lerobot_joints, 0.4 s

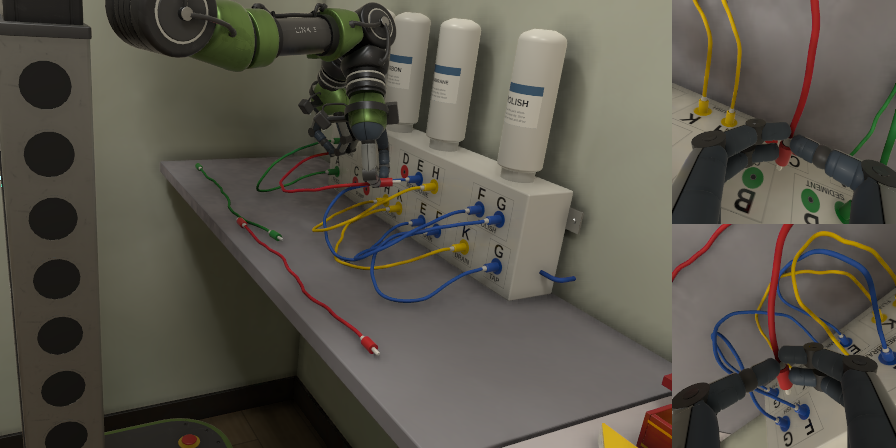R joints -15 -18 111 -28 -109 -40, 354 -203 148, 27 2 -96, 56 81 17, 2, tips 0 -12 129, 12 4 131, -12 11 131. L joints -28 0 89 -28 -108 -46, 433 88 119, 16 -9 -98, -29 95 -13, 4, tips 0 14 128, 12 -3 131, -12 -11 131. Torso joints 821. Base. Camera -188 -1060 436, 46 82 -34, 89 -46 9
{"right_j1.pos": -15.5, "right_j2.pos": -18.2, "right_j3.pos": 111.3, "right_j4.pos": -27.9, "right_j5.pos": -109.3, "right_j6.pos": -39.9, "right_grip.pos": 2, "right_thumb_x.pos": 0.0, "right_thumb_y.pos": -12.1, "right_thumb_z.pos": 128.7, "right_index_x.pos": 11.5, "right_index_y.pos": 3.8, "right_index_z.pos": 131.2, "right_middle_x.pos": -11.5, "right_middle_y.pos": 11.0, "right_middle_z.pos": 130.6, "left_j1.pos": -28.2, "left_j2.pos": 0.3, "left_j3.pos": 89.2, "left_j4.pos": -28.1, "left_j5.pos": -107.6, "left_j6.pos": -45.9, "left_grip.pos": 3, "left_thumb_x.pos": 0.0, "left_thumb_y.pos": 13.9, "left_thumb_z.pos": 128.2, "left_index_x.pos": 11.5, "left_index_y.pos": -2.8, "left_index_z.pos": 130.5, "left_middle_x.pos": -11.5, "left_middle_y.pos": -10.7, "left_middle_z.pos": 130.5, "t1.pos": 821.4, "forward.pos": 0.0, "left.pos": 0.0, "turn_left.pos": 0.0}

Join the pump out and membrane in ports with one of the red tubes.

{"right_j1.pos": -16.0, "right_j2.pos": -19.0, "right_j3.pos": 111.9, "right_j4.pos": -27.8, "right_j5.pos": -109.0, "right_j6.pos": -39.1, "right_grip.pos": 0, "right_thumb_x.pos": 0.0, "right_thumb_y.pos": -7.0, "right_thumb_z.pos": 125.8, "right_index_x.pos": 11.5, "right_index_y.pos": -1.6, "right_index_z.pos": 127.9, "right_middle_x.pos": -11.5, "right_middle_y.pos": 6.7, "right_middle_z.pos": 128.3, "left_j1.pos": -31.2, "left_j2.pos": 7.8, "left_j3.pos": 67.9, "left_j4.pos": -33.1, "left_j5.pos": -97.7, "left_j6.pos": -44.0, "left_grip.pos": 0, "left_thumb_x.pos": 0.0, "left_thumb_y.pos": 5.9, "left_thumb_z.pos": 123.9, "left_index_x.pos": 11.5, "left_index_y.pos": 3.7, "left_index_z.pos": 126.1, "left_middle_x.pos": -11.5, "left_middle_y.pos": -4.1, "left_middle_z.pos": 127.1, "t1.pos": 821.4, "forward.pos": 0.0, "left.pos": 0.0, "turn_left.pos": 0.0}
